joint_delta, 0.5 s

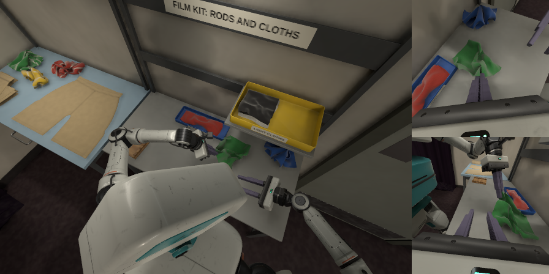R joints 81 76 -102 123 146 -38 -84, 354 -102 135, 3 91 -42, 100 -4 0, 39. L joints 64 42 -64 123 -115 78 24, 451 60 116, 34 -40 -85, -77 -63 -1, 2. Torso joints 327. Base. Camera 79 -79 973, 44 22 -87, 44 -90 -1

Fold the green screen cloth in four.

R504498490498504503492500 L707457492409752726173498 T503 B500500500
